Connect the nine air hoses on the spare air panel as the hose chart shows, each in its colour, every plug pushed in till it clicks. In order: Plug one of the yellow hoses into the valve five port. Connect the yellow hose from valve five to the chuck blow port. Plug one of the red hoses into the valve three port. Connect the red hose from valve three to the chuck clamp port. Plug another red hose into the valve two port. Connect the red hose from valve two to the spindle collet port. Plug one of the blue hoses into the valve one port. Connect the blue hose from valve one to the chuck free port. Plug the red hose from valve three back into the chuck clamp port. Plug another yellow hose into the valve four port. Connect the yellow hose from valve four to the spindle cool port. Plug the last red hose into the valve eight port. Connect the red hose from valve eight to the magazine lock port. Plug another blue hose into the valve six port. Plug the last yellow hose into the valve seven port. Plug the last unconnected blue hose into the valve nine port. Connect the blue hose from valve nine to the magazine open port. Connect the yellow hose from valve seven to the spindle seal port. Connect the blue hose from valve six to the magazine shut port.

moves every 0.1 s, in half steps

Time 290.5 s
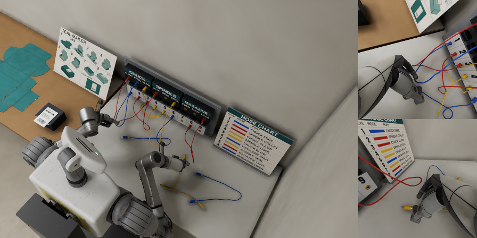C557 R534917449526577558590503456012t516531622i518570623m507547580r489544571e508908350 L444899493584555503548429448012t516469622i518429623m507453580r489456571e353901437

R509532505
hold
R499500498
hold
hold
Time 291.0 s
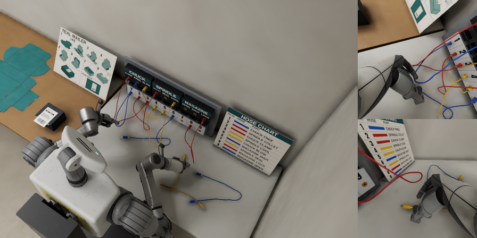C557 R535921449529576558589500455012t516531622i518570623m507547580r489544571e508908350 L444899494584555503548429448012t516469622i518429623m507453580r489456571e352901437

hold
R509512513500496500500
R517526528500492500500
R522534533500490500500
R521538529500492500500
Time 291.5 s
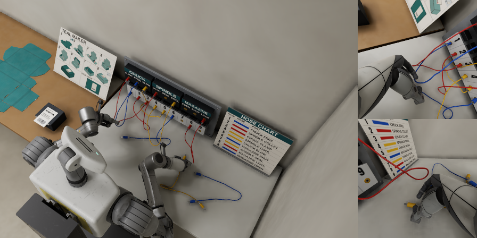C557 R538926454526576559591500459012t516531622i518570623m507547580r489544571e510908351 L444900494584555503548429448012t516469622i518429623m507453580r489456571e353901437

R515534521500494500500e514494510
R507526512e511496507
R503514505
hold
hold
